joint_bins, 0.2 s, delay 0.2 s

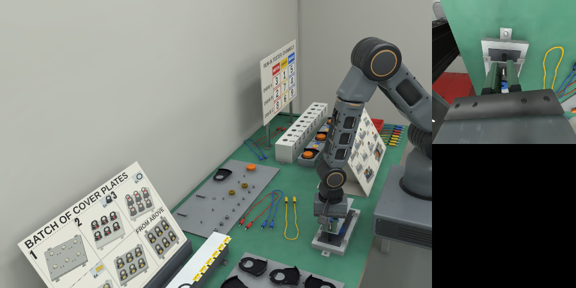R joints -36 31 136 1 13 110, 302 176 83, -1 0 -100, 97 26 -1, 14. Torso joints 580. Base. Camera 34 1154 878, 50 -75 -44, -85 -51 -11

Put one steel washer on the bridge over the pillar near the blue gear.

128 128 128 128 128 128 79 128 128 128 128
